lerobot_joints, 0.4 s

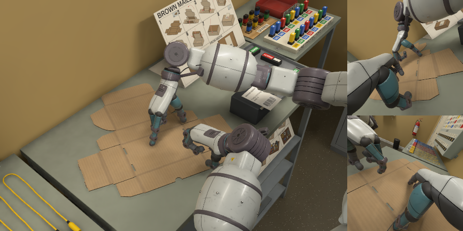R joints 75 19 -42 69 79 -89 -51, 771 -44 16, -20 -1 -98, 5 100 -2, 88, tips 22 -13 151, 22 136 150, 8 54 93. L joints 55 29 -60 126 -5 -90 64, 615 -2 38, 27 0 -96, -96 1 -27, 38, tips 22 -18 143, 22 -98 145, 8 -54 93. Torso joints 467. Base. Camera 141 670 952, 48 -56 -68, -76 -65 0
{"right_j1.pos": 74.6, "right_j2.pos": 19.3, "right_j3.pos": -42.1, "right_j4.pos": 68.8, "right_j5.pos": 78.7, "right_j6.pos": -88.8, "right_j7.pos": -51.5, "right_grip.pos": 74, "right_thumb_x.pos": 21.9, "right_thumb_y.pos": -12.7, "right_thumb_z.pos": 151.4, "right_index_x.pos": 21.7, "right_index_y.pos": 136.4, "right_index_z.pos": 150.1, "right_middle_x.pos": 8.4, "right_middle_y.pos": 54.4, "right_middle_z.pos": 92.6, "left_j1.pos": 55.2, "left_j2.pos": 29.3, "left_j3.pos": -60.0, "left_j4.pos": 125.8, "left_j5.pos": -5.4, "left_j6.pos": -89.8, "left_j7.pos": 63.6, "left_grip.pos": 32, "left_thumb_x.pos": 22.3, "left_thumb_y.pos": -17.6, "left_thumb_z.pos": 143.3, "left_index_x.pos": 22.4, "left_index_y.pos": -98.5, "left_index_z.pos": 144.5, "left_middle_x.pos": 8.4, "left_middle_y.pos": -54.2, "left_middle_z.pos": 92.9, "t1.pos": 467.3, "forward.pos": 0.0, "left.pos": 0.0, "turn_left.pos": 0.0}

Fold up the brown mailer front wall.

{"right_j1.pos": 74.2, "right_j2.pos": 19.2, "right_j3.pos": -42.0, "right_j4.pos": 68.5, "right_j5.pos": 78.8, "right_j6.pos": -88.4, "right_j7.pos": -51.7, "right_grip.pos": 59, "right_thumb_x.pos": 23.8, "right_thumb_y.pos": -8.0, "right_thumb_z.pos": 152.8, "right_index_x.pos": 21.5, "right_index_y.pos": 123.6, "right_index_z.pos": 154.6, "right_middle_x.pos": 8.4, "right_middle_y.pos": 54.4, "right_middle_z.pos": 92.5, "left_j1.pos": 55.3, "left_j2.pos": 29.3, "left_j3.pos": -59.9, "left_j4.pos": 125.7, "left_j5.pos": -5.3, "left_j6.pos": -89.7, "left_j7.pos": 63.6, "left_grip.pos": 33, "left_thumb_x.pos": 22.2, "left_thumb_y.pos": -16.9, "left_thumb_z.pos": 143.8, "left_index_x.pos": 22.4, "left_index_y.pos": -98.7, "left_index_z.pos": 144.6, "left_middle_x.pos": 8.5, "left_middle_y.pos": -54.2, "left_middle_z.pos": 93.0, "t1.pos": 466.8, "forward.pos": 0.0, "left.pos": -0.2, "turn_left.pos": 0.0}
